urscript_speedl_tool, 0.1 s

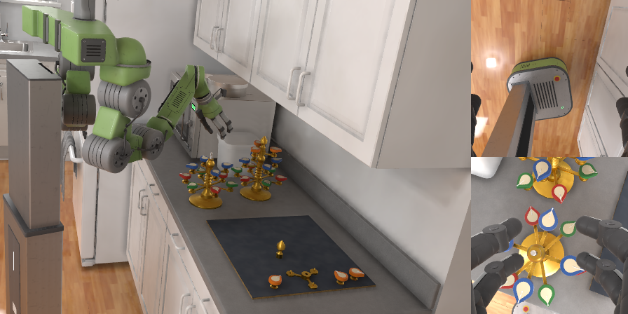R 18 588 1860, 43 82 38, 66 0 -75, 45, tips 18 -31 146, 18 31 147, -18 33 146, -18 -33 146. L -609 764 2090, 0 100 0, 92 0 39, 126, tips 18 74 147, 18 -74 147, -18 -74 147, -18 74 147. Base. Camera 893, 4 35 94, 99 -13 0

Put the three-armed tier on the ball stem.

speedl(in_tool([0.004, 0.018, 0.009, 0.03, -0.02, 0.02]), a=5) # right
rq_move(163) # right
set_thumb([0.000, 0.000, 0.000]) # right
set_index([0.000, 0.000, 0.000]) # right
set_middle([0.000, 0.000, 0.000]) # right
set_ring([0.000, 0.000, 0.000]) # right
speedl(in_tool([-0.013, 0.011, -0.006, 0.00, 0.00, 0.00]), a=5) # left
rq_move(0) # left
set_thumb([0.000, 0.000, 0.000]) # left
set_index([0.000, 0.000, 0.000]) # left
set_middle([0.000, 0.000, 0.000]) # left
set_ring([0.000, 0.000, 0.000]) # left
set_base([0.069, -0.161, 0.00])
